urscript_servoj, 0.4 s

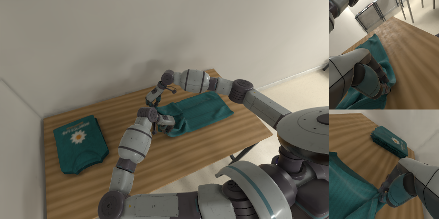R joints 103 3 -83 58 99 -60 -43, 802 251 103, 0 -1 -100, 0 100 -1, 0, tips 21 46 154, 30 64 155, 6 62 154. L joints 66 62 -43 113 98 -73 -50, 583 244 105, 1 0 -100, -1 100 0, 0, tips 21 -44 154, 29 -64 155, 7 -62 154. Torso joints 449. Base. Camera 99 501 1080, 53 -26 -81, -40 -92 3
servoj([1.7984, 0.0542, -1.4420, 1.0091, 1.7357, -1.0441, -0.7510]) # right
rq_move(255) # right
set_thumb([0.021, 0.046, 0.154]) # right
set_index([0.030, 0.064, 0.155]) # right
set_middle([0.006, 0.062, 0.154]) # right
servoj([1.1494, 1.0747, -0.7573, 1.9802, 1.7026, -1.2816, -0.8778]) # left
rq_move(255) # left
set_thumb([0.021, -0.044, 0.154]) # left
set_index([0.029, -0.064, 0.155]) # left
set_middle([0.007, -0.062, 0.154]) # left
set_torso([0.449])
set_base([0.000, 0.000, 0.0000])

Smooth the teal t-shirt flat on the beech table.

servoj([1.7521, -0.0272, -1.4444, 0.9019, 1.7089, -1.0104, -0.7996]) # right
set_thumb([0.026, 0.083, 0.138]) # right
set_index([0.028, 0.039, 0.144]) # right
set_middle([0.007, 0.051, 0.149]) # right
servoj([1.0749, 1.1062, -0.7536, 1.9288, 1.7145, -1.2380, -0.9895]) # left
set_thumb([0.026, -0.081, 0.137]) # left
set_index([0.029, -0.041, 0.144]) # left
set_middle([0.007, -0.051, 0.148]) # left
set_base([0.000, 0.000, -0.0008])
